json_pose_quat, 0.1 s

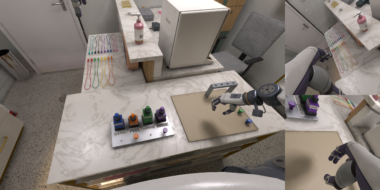R 397 -499 110, 0 0 -100, 76 65 0, 36, tips 15 21 124, 24 72 125, 6 72 125, -10 40 66, -22 39 60. L 620 81 560, 0 0 -100, -100 0 0, 96, tips 15 12 123, 21 -106 124, 4 -106 125, -13 -107 122, -28 -104 102. Base. Camera 125 -16 688, 62 -13 -77, -20 -98 0
{"right": {"position": [0.397, -0.499, 0.110], "rotation": [0.002, -0.419, -0.908, -0.002], "gripper": 0.036, "thumb": [0.015, 0.021, 0.124], "index": [0.024, 0.072, 0.125], "middle": [0.006, 0.072, 0.125], "ring": [-0.010, 0.040, 0.066], "little": [-0.022, 0.039, 0.060]}, "left": {"position": [0.620, 0.081, 0.560], "rotation": [0.000, 0.707, -0.707, 0.000], "gripper": 0.096, "thumb": [0.015, 0.012, 0.123], "index": [0.021, -0.106, 0.124], "middle": [0.004, -0.106, 0.125], "ring": [-0.013, -0.107, 0.122], "little": [-0.028, -0.104, 0.102]}, "base": [0.000, 0.000, 0.000]}

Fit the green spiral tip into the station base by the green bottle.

{"right": {"position": [0.400, -0.554, 0.110], "rotation": [0.001, -0.443, -0.897, 0.003], "index": [0.023, 0.072, 0.125], "little": [-0.021, 0.039, 0.059]}}
